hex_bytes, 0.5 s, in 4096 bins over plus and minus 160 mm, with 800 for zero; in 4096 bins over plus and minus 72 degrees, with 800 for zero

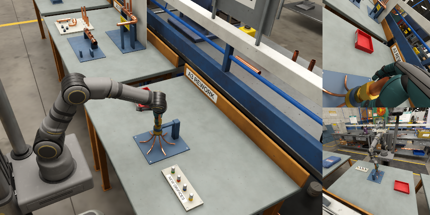R 11 858 978, 0 100 -1, 19 1 98, 44, tips 13 11 105, 20 68 106, 5 67 105. Base. Camera 1024, 2 63 78, 100 -3 0

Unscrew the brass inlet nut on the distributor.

8017F780C804806D01738800800800800800800800800800800800800
